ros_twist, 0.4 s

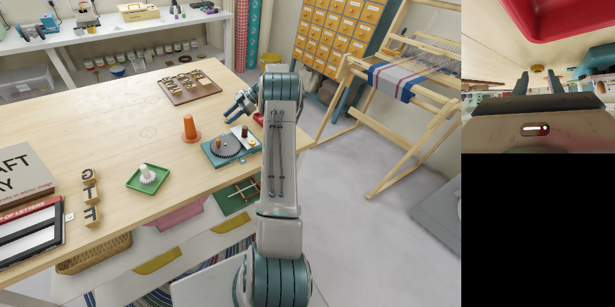R 650 -144 23, 11 75 -65, -99 14 0, 40. Base. Head -23 47. Camera -18 119 568, 63 -26 -73, -38 -92 0

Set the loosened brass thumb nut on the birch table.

twist: {linear: {x: -0.001, y: -0.001, z: -0.017}, angular: {x: 0.00, y: 0.00, z: 0.00}}
gripper: {position: 0.000}
cmd_vel: {linear: {x: 0.000, y: 0.000}, angular: {z: 0.000}}
head: {pan: 0.00, tilt: 0.00}
